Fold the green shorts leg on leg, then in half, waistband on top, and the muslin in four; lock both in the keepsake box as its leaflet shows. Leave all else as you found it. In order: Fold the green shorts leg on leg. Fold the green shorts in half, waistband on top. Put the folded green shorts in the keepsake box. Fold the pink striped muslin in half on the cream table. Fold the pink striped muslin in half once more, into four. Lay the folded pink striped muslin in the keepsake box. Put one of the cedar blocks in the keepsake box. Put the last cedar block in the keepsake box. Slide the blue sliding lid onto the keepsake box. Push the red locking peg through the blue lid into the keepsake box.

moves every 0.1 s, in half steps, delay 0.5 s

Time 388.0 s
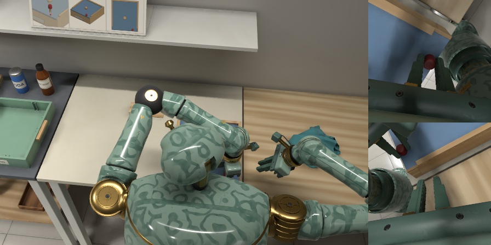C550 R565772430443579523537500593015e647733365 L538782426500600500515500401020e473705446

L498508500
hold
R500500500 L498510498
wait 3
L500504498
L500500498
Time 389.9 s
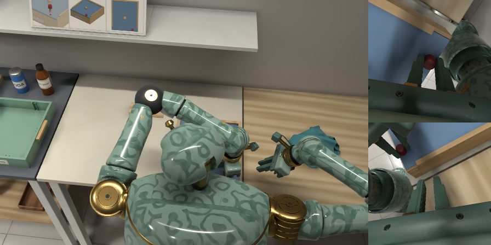C550 R565773430443579523537500593015e647733365 L538782426500600500515500401020e473705446

hold
hold
L498502498
L498500498500500500510
hold
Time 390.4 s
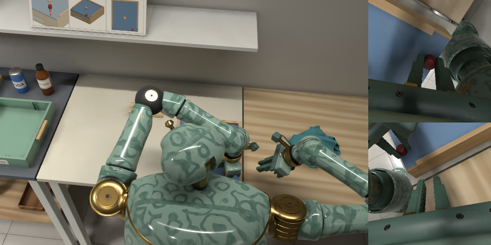C550 R565772430443579523537500593015e647733365 L538783426500600500515500401020e473706446

L500498500
L500498500
L500496500
L500488498
L500480498
L500476500
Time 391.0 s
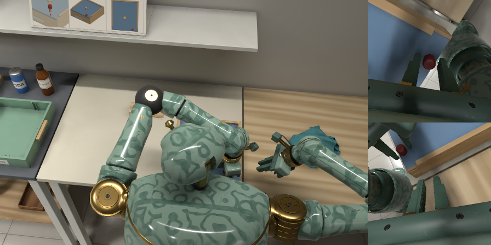C550 R565773430443579523537500593015e647733365 L538783426500600500515500401030e473706446

L500478500
L500486498
hold
hold
L498500500500500500470
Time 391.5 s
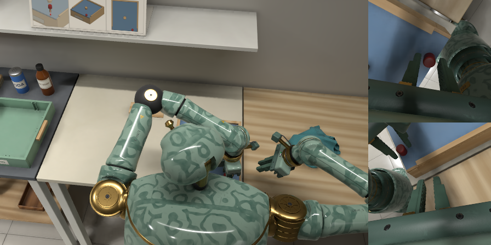C550 R565773430443579523537500593015e647733365 L538780426500600500515500401030e473704446

hold
hold
hold
hold
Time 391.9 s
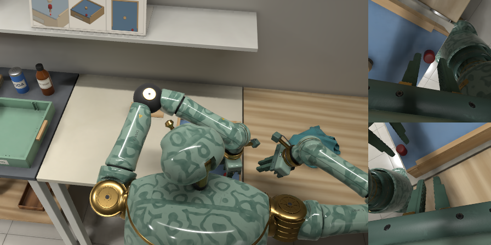C550 R565773430443579523537500593015e647733365 L538777426500600500515500401030e472702445

L500502500
L500506500
hold
L500502498
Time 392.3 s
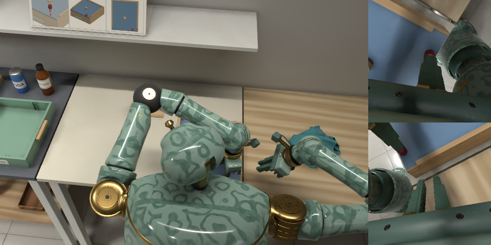C550 R565773430443579523537500593015e647733365 L538778426500600500515500401000e472702445

hold
hold
L500504500
L500508500
L500506498
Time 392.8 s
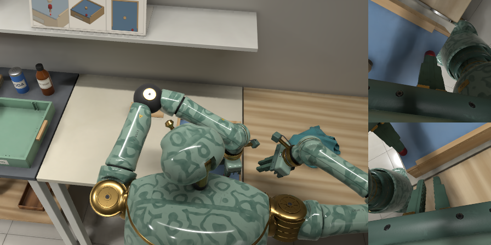C550 R565773430443579523537500593015e647733365 L538778426500600500515500401000e472703445

hold
hold
L500508498
L500514498
hold
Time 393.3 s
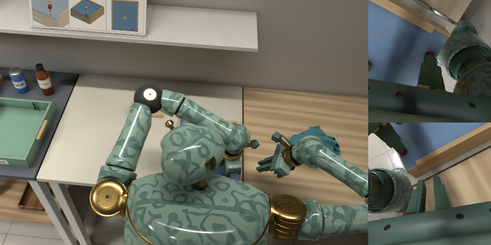C550 R565773430443579523537500593015e647733365 L538779426500600500515500401000e472704446

hold
L500518498
L500522498
hold
L500524498
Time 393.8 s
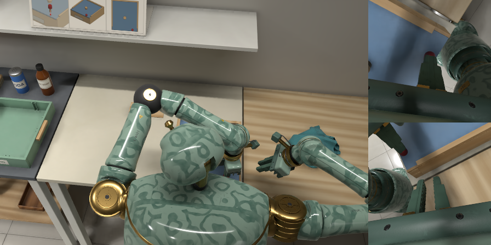C550 R565772430443579523537500593015e647733365 L538779426500600500515500401000e472704446

hold
hold
L500504498
L500486498
L500484498
L498488498
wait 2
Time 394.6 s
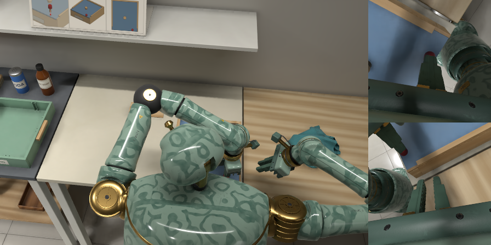C550 R565773430443579523537500593015e647733365 L538779426500600500515500401000e472704446

hold
hold
R510492503500500500509 L492476501500500500515
R523486507500500500517 L484454504500500500527
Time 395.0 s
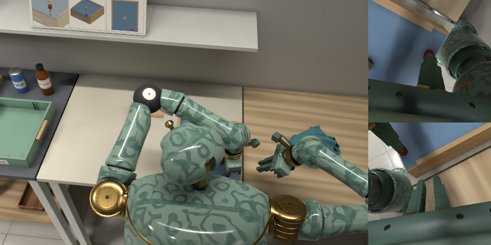C550 R565772430443579523537500593015e647733365 L538777426500600500515500401000e472702445

R527482508 L476448505
R523482509498502498506 L469458508500500498508
R523484509 L457468512
R521484509498502498506 L448474515499500496507
R521484509498502498500 L434476519499500496500
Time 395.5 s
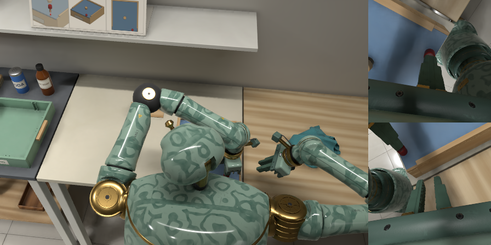C550 R566772430443579523537500593024e647733364 L537776426500600500515500401000e471701445

R521484509496502497506 L422478522499500496508
R519486510496504497500 L413482526499500496500
R519486510497504496507 L407486528499500496508
R519486510497502496500 L407490528499500496500
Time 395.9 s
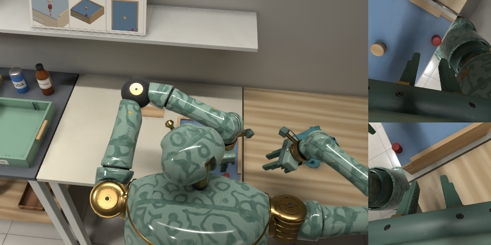C550 R572768432443579523538500593038e647732362 L531766428501600500515500401034e462696445

R519486510496502497505 L411496526497500496505
R519488510496502497500 L415500525497500496500
R517488510497502496506 L417500525499500496505
R517488510497502496500 L416500523499500496500
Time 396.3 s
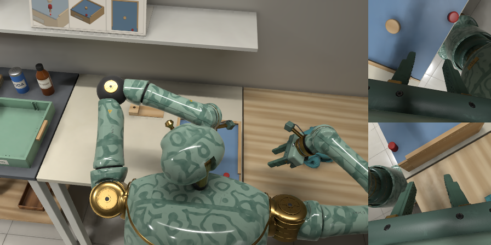C550 R576765434445581522540502592050e647732363 L515762432505600500515499401049e443695445

R517488510497502494504 L420500523499500496505
R515490510497502494500 L424500524499500496500
R515492508497502496505 L428500524497500496504
R513492508497502496500 L432500521
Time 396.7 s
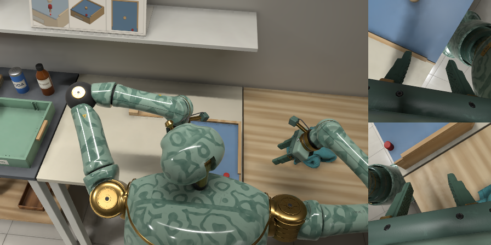C550 R581763437447583521541503591062e647732365 L497761438509600499514498401062e420700442

R511492507497502496503 L436500521500500498504
R511492507 L442500518499500496500
R509494507497500496500 L449500515
R504496503 L469500508
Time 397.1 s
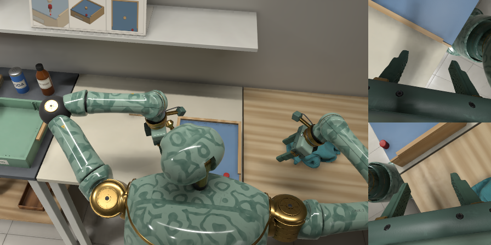C550 R584760439450585520543504590072e647732367 L480761443514599499514497401072e401707434

L488500504
L500498500500500500500
hold
hold
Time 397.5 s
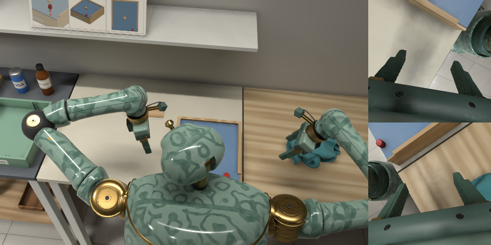C550 R587759441452586519544504590080e647732369 L467761447517599498514496401080e390713425

L500500500
hold
hold
hold
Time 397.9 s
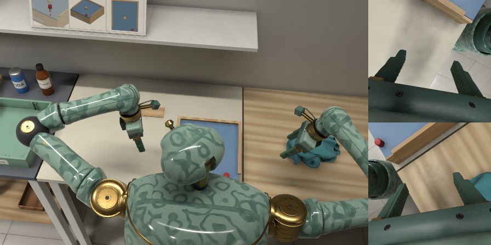C550 R588758441454587518544505590080e647732371 L463761449517598498514495401080e387715422

hold
hold
hold
hold
